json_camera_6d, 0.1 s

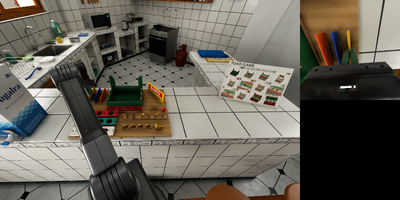R -475 -51 955, -1 74 67, -100 1 -2, 5. Base. Head -32 42. Camera 675, 0 -74 -67
{"arm": {"position": [-0.475, -0.051, 0.955], "rotation": [0.019, 0.670, -0.742, -1.000, 0.009, -0.018], "gripper": 0.005}, "base": [0.000, 0.000, 0.000], "head": [-0.555, 0.734]}

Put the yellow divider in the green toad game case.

{"arm": {"position": [-0.468, -0.068, 0.936], "rotation": [0.019, 0.671, -0.741, -1.000, 0.009, -0.018], "gripper": 0.000}, "base": [0.000, 0.000, 0.000], "head": [-0.555, 0.734]}
